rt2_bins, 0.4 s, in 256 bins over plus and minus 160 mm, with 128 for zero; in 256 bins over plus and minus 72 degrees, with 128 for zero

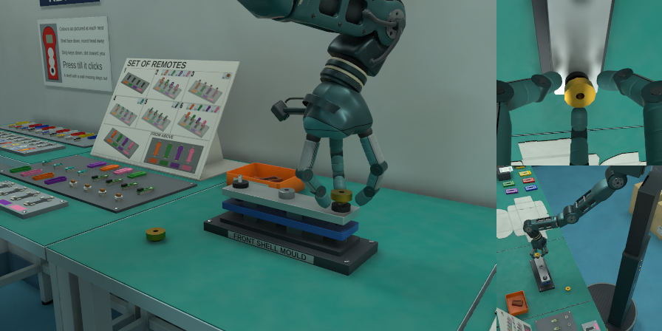R 455 248 100, 13 5 -99, 94 31 13, 41, tips 0 -29 152, 25 15 152, -25 14 152. Base. Camera 250 -390 313, 10 96 -25, 99 -11 0

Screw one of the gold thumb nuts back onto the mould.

0 128 127 128 128 128 207 182 128 128 128 128 128 128 127 129 128 128 128 128
